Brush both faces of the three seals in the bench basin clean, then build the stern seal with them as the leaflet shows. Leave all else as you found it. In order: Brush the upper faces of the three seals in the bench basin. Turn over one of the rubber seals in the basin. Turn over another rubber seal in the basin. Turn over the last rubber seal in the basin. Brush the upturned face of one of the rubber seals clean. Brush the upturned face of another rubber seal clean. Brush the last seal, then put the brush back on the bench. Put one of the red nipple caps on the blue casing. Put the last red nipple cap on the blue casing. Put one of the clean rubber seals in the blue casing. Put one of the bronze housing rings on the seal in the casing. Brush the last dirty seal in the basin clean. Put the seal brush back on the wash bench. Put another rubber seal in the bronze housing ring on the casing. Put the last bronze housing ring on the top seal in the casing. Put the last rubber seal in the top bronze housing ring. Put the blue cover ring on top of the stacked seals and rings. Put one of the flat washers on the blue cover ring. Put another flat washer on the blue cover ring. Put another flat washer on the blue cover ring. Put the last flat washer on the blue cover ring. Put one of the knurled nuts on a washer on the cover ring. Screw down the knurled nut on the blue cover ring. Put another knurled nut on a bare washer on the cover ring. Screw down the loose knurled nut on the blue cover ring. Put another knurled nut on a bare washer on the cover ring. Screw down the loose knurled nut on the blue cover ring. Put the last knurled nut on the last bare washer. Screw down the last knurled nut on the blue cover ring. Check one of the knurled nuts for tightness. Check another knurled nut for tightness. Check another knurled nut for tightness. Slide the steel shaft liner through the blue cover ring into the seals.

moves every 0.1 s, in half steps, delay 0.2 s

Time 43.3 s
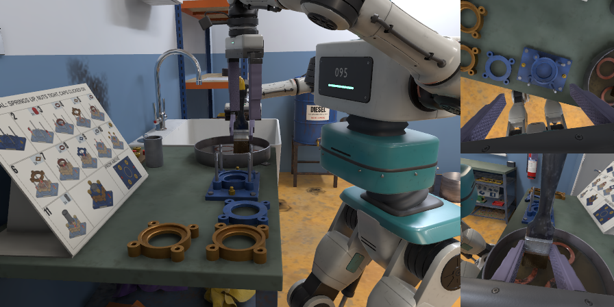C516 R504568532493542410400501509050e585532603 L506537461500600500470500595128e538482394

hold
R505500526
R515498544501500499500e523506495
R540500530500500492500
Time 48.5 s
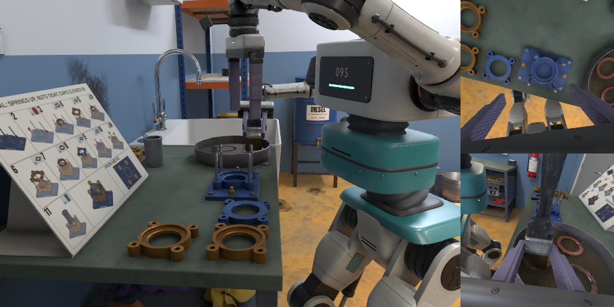C516 R515568541490542410401497510050e598535597 L506537461500600500470500595128e538482394

R545502495499504487500e538500488
R578502491501502499500e581506472
R572504491503500509500
R523504498503498514500
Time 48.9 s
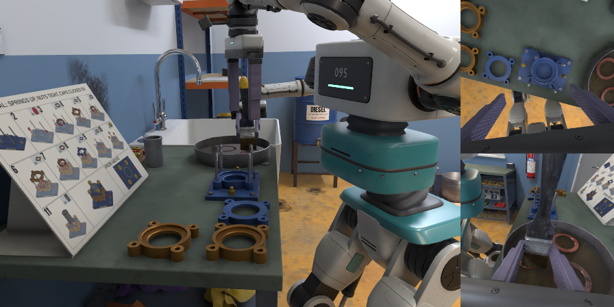C516 R513568541492542410401504511050e591534600 L506537461500600500470500595128e538482394

R470502504501496513500
R429502507501498501500
R422504509502502490500
R479504501502502484500e467492512
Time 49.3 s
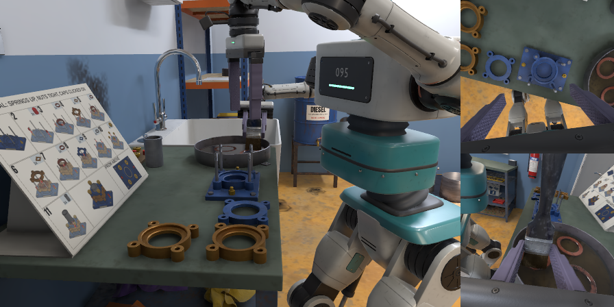C516 R514568541490542410401496510050e598536597 L506537461500600500470500595128e538482394

R545502495500502486500e537500489
R579502493500502497500e577502473
R572504494503500509500e577506467
R523504498503498514500
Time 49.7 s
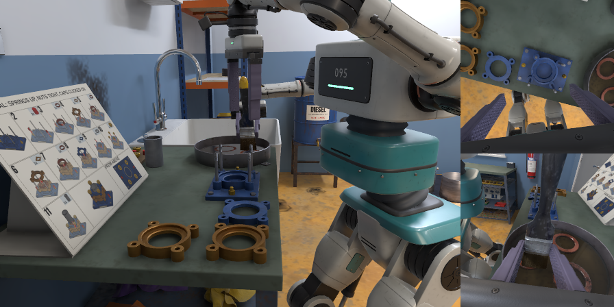C516 R513568541492543410401505511050e591534600 L506538461500600500470500595128e538483394

R469502502501498513500
R429502507501498501500
R422504509502500490500
R477504502500502486500
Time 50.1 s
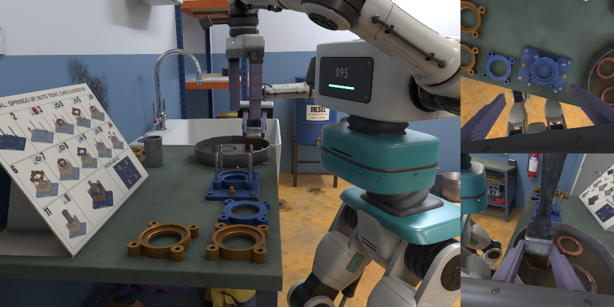C516 R514568541490542410401497510050e598536597 L506537461500600500470500595128e538483394

R544502497499504487500e538500488
R579502493500502497500e578508472
R574504493503500509500e580512465
R524504496503498514500e536512482
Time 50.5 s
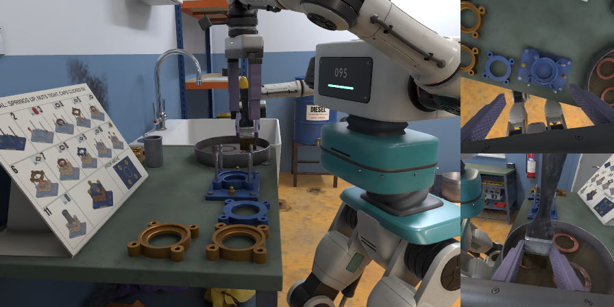C516 R513568541492542410401505511050e591534600 L506537461500600500470500595128e538482394

R469502502503498514500
R429502507501498501500
R422504509502502490500
R477504502500502486500
